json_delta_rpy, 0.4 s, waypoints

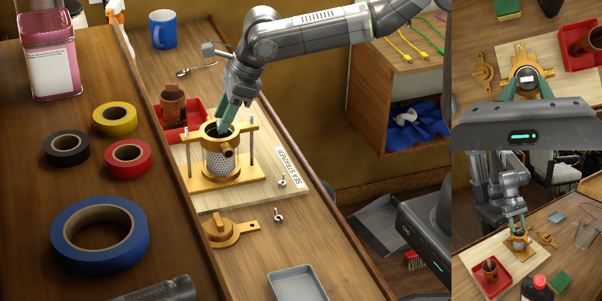R 557 -246 1062, 38 -9 -92, -24 -97 0, 43. Base. Camera 1020 1000 1959, -28 -75 -59, -93 37 -3

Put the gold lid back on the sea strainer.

{"arm": {"position": {"x": 11.0, "y": 54.5, "z": 24.5}, "rotation": {"roll": -0.3, "pitch": -0.3, "yaw": 1.8}, "grip": 0.48}, "base": {"forward": 0.0, "left": 0.2, "turn_left": 0.0}}
